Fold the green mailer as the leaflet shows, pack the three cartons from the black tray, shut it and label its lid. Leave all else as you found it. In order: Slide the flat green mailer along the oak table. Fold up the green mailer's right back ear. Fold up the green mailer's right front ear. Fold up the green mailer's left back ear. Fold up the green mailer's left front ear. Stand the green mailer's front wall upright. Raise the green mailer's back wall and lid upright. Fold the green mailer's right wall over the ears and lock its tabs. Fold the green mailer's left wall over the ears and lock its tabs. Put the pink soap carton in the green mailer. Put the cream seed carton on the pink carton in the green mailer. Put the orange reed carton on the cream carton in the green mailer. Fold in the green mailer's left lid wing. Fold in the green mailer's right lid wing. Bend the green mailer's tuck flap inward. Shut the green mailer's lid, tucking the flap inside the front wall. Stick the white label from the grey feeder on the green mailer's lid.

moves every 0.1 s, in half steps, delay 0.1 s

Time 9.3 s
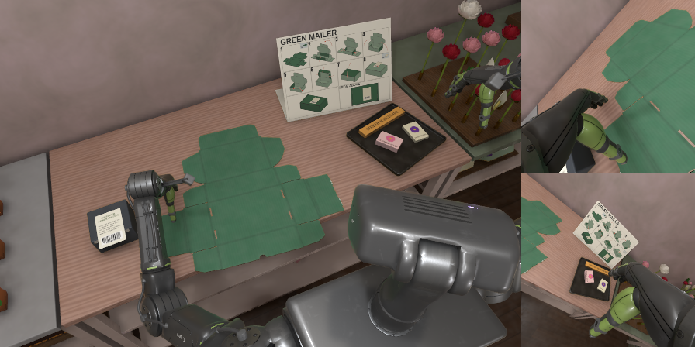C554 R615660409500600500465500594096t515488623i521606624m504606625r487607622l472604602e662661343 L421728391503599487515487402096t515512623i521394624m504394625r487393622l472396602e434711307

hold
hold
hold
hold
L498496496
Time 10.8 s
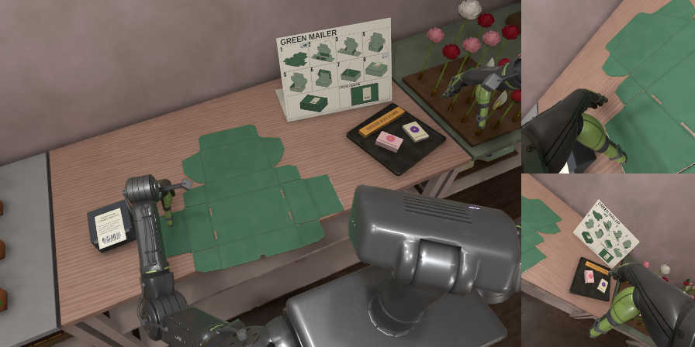C554 R612664412502600499464502593096t515488623i521606624m504606625r487607622l472604602e660664347 L420728390502599486516486402096t515512623i521394624m504394625r487393622l472396602e434711306

R452560534497496492500e473536542
R443572536499494490500e465550549
R432584535499494490500e454560554
R420594530499494492500e448570550
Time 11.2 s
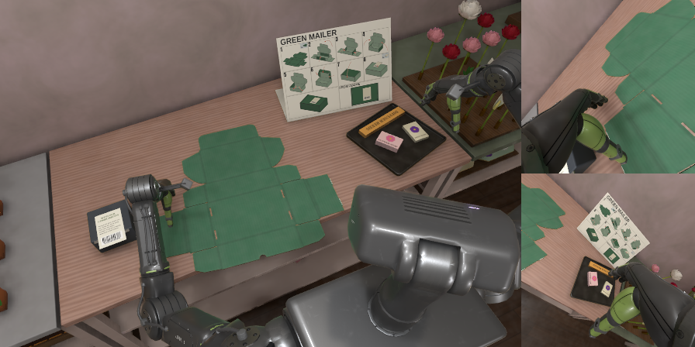C554 R603678419508600498461505592096t515488623i521606624m504606625r487607622l472604602e653674358 L420728390502599486516486402096t515512623i521394624m504394625r487393622l472396602e434711306

R412600525502494494500e443578542 L498498498
R407602515502494496500e436586535
R402604501502494496500e428592525
R399604491502494498500e425596514
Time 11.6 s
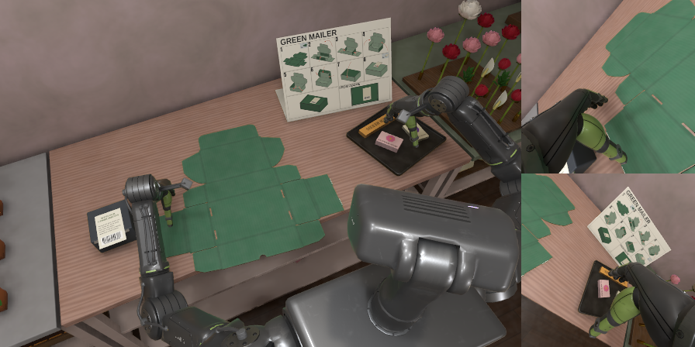C554 R583700424511599498458507590096t515488623i521606624m504606625r487607622l472604602e639692366 L420728390502599486516486402096t515512623i521394624m504394625r487393622l472396602e434711306

R400596481502496502500e424594500
R402590471502498506500e425594487
R409578465503498508500e426586477
R417568458503500508500e430578469
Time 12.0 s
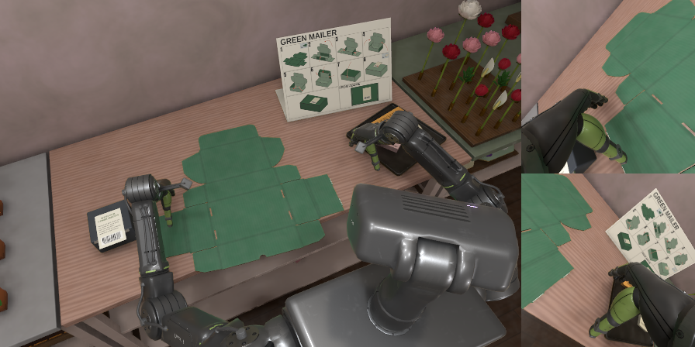C554 R561722420509600499455505589096t515488623i521606624m504606625r487607622l472604602e622712363 L420728390502599486516486402096t515512623i521394624m504394625r487393622l472396602e434711306

R427554457503502508500e433566465
R437544461501502508500e441556464
R447534464500504506500e449546466
R460524469500504506500e458534469
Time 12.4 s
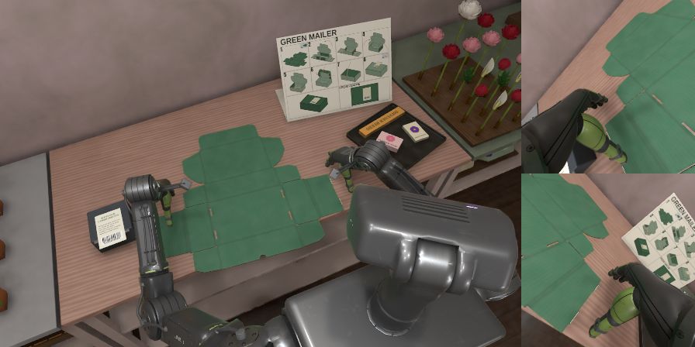C554 R546733412503600500457502590096t515488623i521606624m504606625r487607622l472604602e609725356 L420728390502599486516486402096t515512623i521394624m504394625r487393622l472396602e434711306

R470516476e470526474
R483510485500502504500e481516485
R491504491e491508493
hold
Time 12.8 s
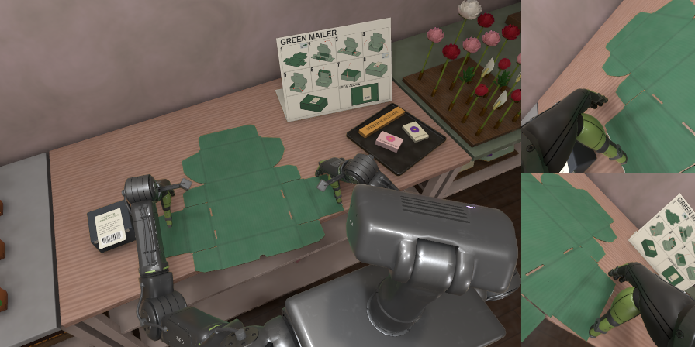C554 R539737408500600500459500591096t515488623i521606624m504606625r487607622l472604602e605729352 L420729390502599486516486402096t515512623i521394624m504394625r487393622l472396602e434711306

hold
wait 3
R504496498
hold
hold
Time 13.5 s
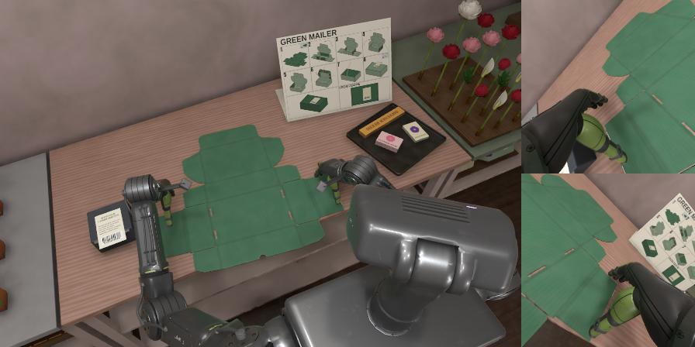C554 R540736408500600500459500591096t515488623i521606624m504606625r487607622l472604602e605729352 L420728390502599486516486402096t515512623i521394624m504394625r487393622l472396602e434711306

hold
Rt505503501i500503499
Rt534524502i501513494m500508499r500503499
Rt557554489i503522488m500522495r499512496l498504497
Rt554580469i505532477m500535486r497525488l494507495
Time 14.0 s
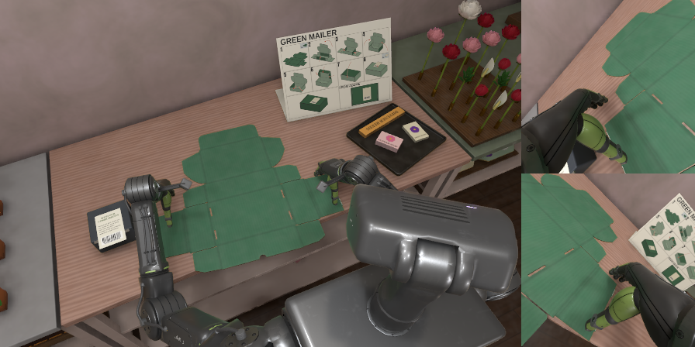C554 R540736407500600500459500591085t561521621i523621617m504621623r487614619l471605602e605729352 L420728390502599486516486402096t515512623i521394624m504394625r487393622l472396602e434711306

Rt517589453i505526479m500532483r496528483l491513489
Rt486568461i503516485m501521486l490516486
Ri501505494m501511491r498510492l493511489
Rt488512493i500503496m500506494r499508492l496506493
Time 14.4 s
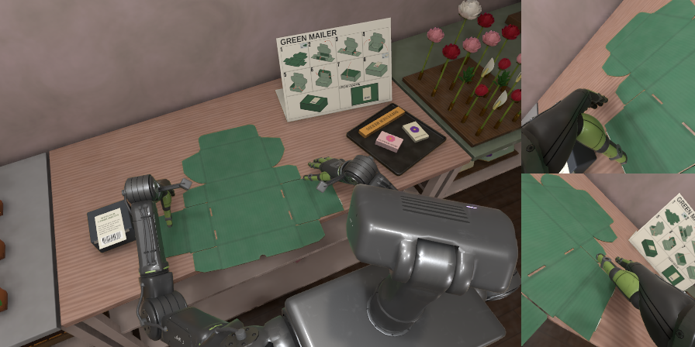C554 R540736408500600500459500591030t563599576i526640602m505648607r483638604l462618591e605729352 L420728390502599486516486402096t515512623i521394624m504394625r487393622l472396602e434711306

Rt492505498m500505495r499506493l499503496
R502522500l499504494 L500522498
R504564502 L498562500500498500500
R504578502 L500576500
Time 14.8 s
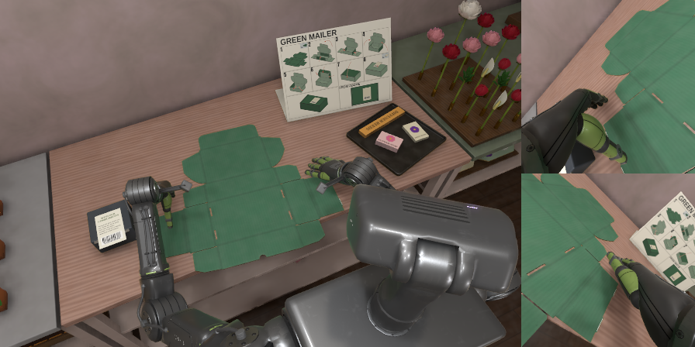C554 R540746408500600499459501591028t556604574i526640601m504654602r482644597l461620589e606731349 L419737390502599486516486402096t515512623i521394624m504394625r487393622l472396602e435713305

R504556500 L502556498
R502528498502500500500t501500500r500500501 L502528498
hold
hold
